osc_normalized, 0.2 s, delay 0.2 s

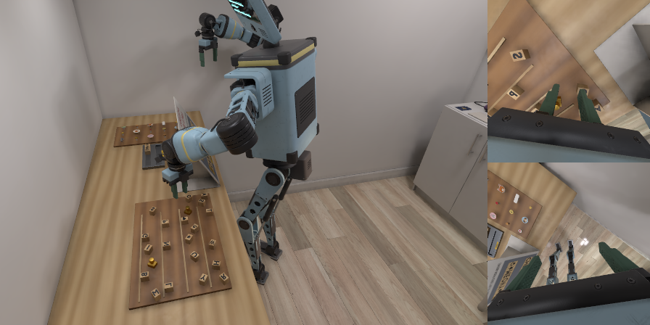R 480 -185 356, 0 0 -100, 0 -100 0, 110. L 142 526 69, 0 1 -100, -20 -98 -1, 36. Base. Camera -521 1237 849, 39 -73 -56, -87 -49 2

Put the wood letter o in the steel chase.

[0.000, 0.000, 0.000, 0.000, 0.000, 0.000, -1.00, -0.007, -0.033, -0.021, -0.004, 0.004, 0.006, 0.34, 0.000, 0.000, 0.000]
